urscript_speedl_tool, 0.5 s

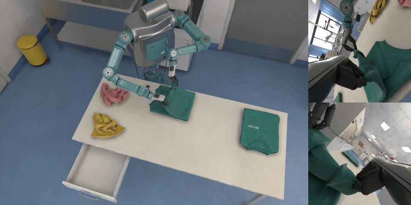R 38 1703 1023, 45 88 -14, 84 -47 -26, 3, tips 16 33 125, 22 51 126, 6 51 127. L 116 1675 1233, 33 94 -10, 30 0 95, 0, tips 16 -37 125, 22 -52 126, 3 -52 126. Base. Camera 2678, -3 85 52, 100 3 0

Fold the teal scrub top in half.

speedl(in_tool([0.000, -0.039, 0.028, -0.12, 0.00, 0.01]), a=5) # right
rq_move(255) # right
set_thumb([0.000, 0.000, 0.000]) # right
set_index([0.000, 0.000, 0.000]) # right
set_middle([0.000, 0.000, 0.000]) # right
speedl(in_tool([0.070, 0.002, 0.028, 0.00, -0.09, 0.00]), a=5) # left
rq_move(255) # left
set_thumb([0.000, 0.000, 0.000]) # left
set_index([0.000, 0.000, 0.000]) # left
set_middle([0.000, 0.000, 0.000]) # left
set_base([0.000, 0.000, 0.000])
